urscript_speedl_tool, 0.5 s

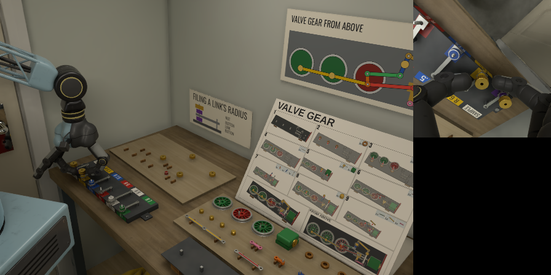R -357 578 935, 0 100 0, -100 0 7, 28, tips 0 -27 157, 30 120 161, 0 25 160, -30 119 162. Base. Camera 612, 1 44 90, 100 -1 0

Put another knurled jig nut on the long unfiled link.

speedl(in_tool([-0.001, -0.007, -0.039, 0.00, 0.00, -0.05]), a=5)
rq_move(209)
set_thumb([0.000, 0.000, 0.000])
set_index([0.000, 0.002, 0.000])
set_middle([0.000, 0.000, 0.000])
set_ring([0.000, 0.003, -0.005])
set_base([0.000, 0.000, 0.000])
